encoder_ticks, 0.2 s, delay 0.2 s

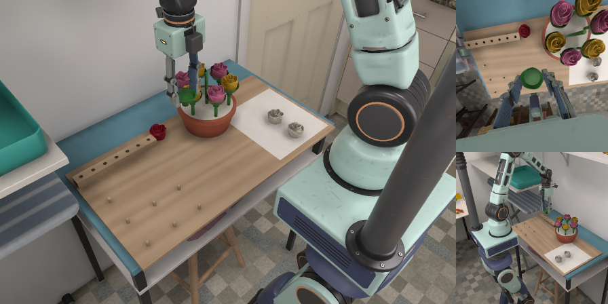R joints -16 22 -4 112 2 46 4, 459 92 1024, 0 -1 -100, 12 -99 1, 52. Torso joints 428. Base. Camera -146 531 1586, 50 -49 -72, -67 -74 3
1869,2297,2002,3327,2066,2572,2094,52,428,0,0,2048

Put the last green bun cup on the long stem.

1974,2334,1982,3192,2077,2669,1972,46,428,0,0,2048
